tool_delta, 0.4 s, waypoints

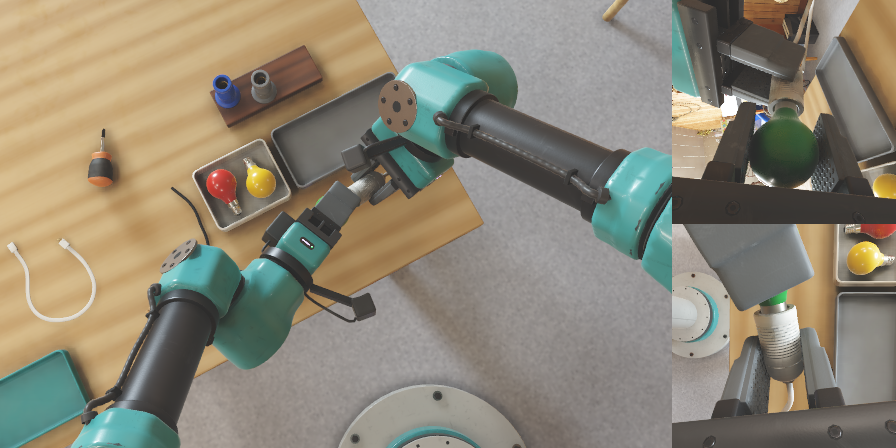R 50 790 183, -48 82 -32, -61 -4 79, 27. L 2 774 148, 55 33 77, -28 94 -20, 43. Camera 964, 0 99 16, 100 0 0

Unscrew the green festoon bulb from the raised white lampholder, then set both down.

R500500500500500499473 L500501500484500440494
